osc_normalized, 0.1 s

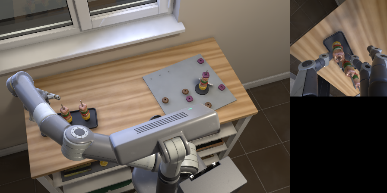R 657 404 995, 6 -8 -100, 65 -76 10, 32, tips 0 -29 176, 30 95 176, 0 26 178, -30 95 176. Base. Camera -228 314 2266, 48 -26 -84, -48 -88 0

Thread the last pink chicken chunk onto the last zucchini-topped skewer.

[-0.002, 0.003, -0.007, 0.000, 0.000, 0.000, 0.54, 0.000, -0.008, 0.001, 0.000, 0.000, 0.000, 0.000, 0.008, 0.000, 0.000, 0.000, 0.000, 0.000, 0.000, 0.000]
